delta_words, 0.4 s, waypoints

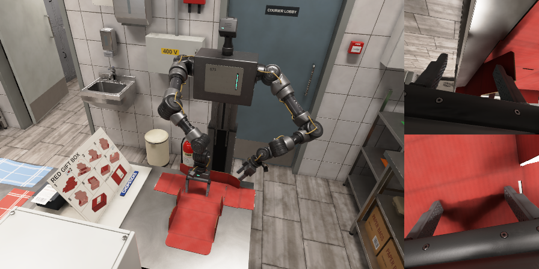R 10 1033 960, -8 94 -34, -97 0 23, 100. L 241 1008 1065, -58 81 2, -19 -11 -98, 75. Base. Camera 1930, 2 57 82, 100 -4 0

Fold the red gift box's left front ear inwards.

R left 1 down 11 tipaway 1 tipleft 1 L left 43 up 2 near 31 tipaway 0 open 1 B500500500
